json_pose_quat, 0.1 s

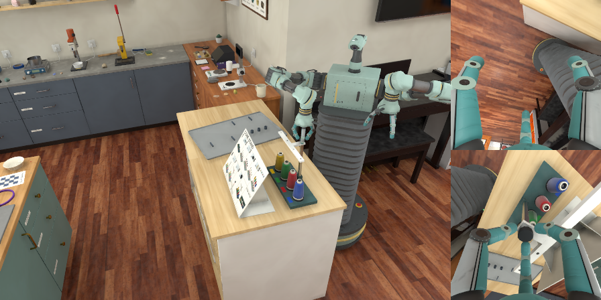R 533 -152 304, 0 0 -100, 68 -73 0, 35, tips 0 -26 146, 22 13 146, -23 13 146. L 404 207 377, 0 0 -100, 0 -100 0, 142, tips 0 82 147, 71 -41 147, -71 -41 147. Base. Camera 1945 140 1232, -73 -38 -57, -43 90 -5
{"right": {"position": [0.533, -0.152, 0.304], "rotation": [0.002, 0.930, 0.367, 0.001], "gripper": 0.035, "thumb": [0.000, -0.026, 0.146], "index": [0.022, 0.013, 0.146], "middle": [-0.023, 0.013, 0.146]}, "left": {"position": [0.404, 0.207, 0.377], "rotation": [0.000, 1.000, 0.000, -0.001], "gripper": 0.142, "thumb": [0.000, 0.082, 0.147], "index": [0.071, -0.041, 0.147], "middle": [-0.071, -0.041, 0.147]}, "base": [0.000, 0.000, 0.000]}

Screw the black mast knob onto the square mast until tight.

{"right": {"rotation": [0.001, 0.928, 0.374, 0.000], "gripper": 0.028, "thumb": [0.000, -0.022, 0.146], "index": [0.019, 0.011, 0.146], "middle": [-0.019, 0.011, 0.146]}}
